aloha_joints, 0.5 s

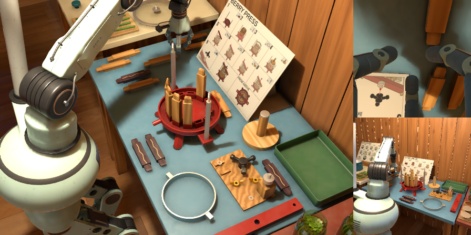R joints -31 52 64 -5 57 -29, 527 333 85, -1 0 -100, 46 89 -1, 40, tips 0 -28 146, 24 14 146, -24 14 147. Torso joints 253. Base. Camera -53 -915 1136, 28 62 -73, 91 -42 -1
[-0.543, 0.904, 1.114, -0.095, 1.000, -0.508, 0.28, 0.000, -0.028, 0.146, 0.024, 0.014, 0.146, -0.024, 0.014, 0.147, 0.253, 0.000, 0.000, 0.000]

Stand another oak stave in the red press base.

[-0.581, 1.016, 0.987, -0.101, 1.008, -0.394, 0.28, 0.000, -0.028, 0.146, 0.024, 0.014, 0.146, -0.024, 0.014, 0.147, 0.253, 0.000, 0.000, 0.000]
